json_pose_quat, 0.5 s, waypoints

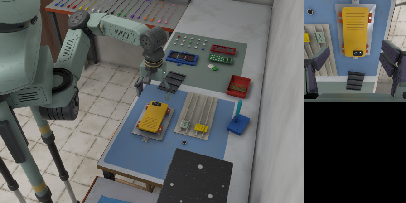R 566 59 154, 0 0 -100, -86 51 0, 100. Base. Camera 399 -782 926, 14 71 -69, 98 -19 -1
{"arm": {"position": [0.566, 0.059, 0.154], "rotation": [0.001, 0.497, -0.867, 0.000], "gripper": 0.100}, "base": [0.000, 0.000, 0.000]}

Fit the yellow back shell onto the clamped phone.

{"done": true}
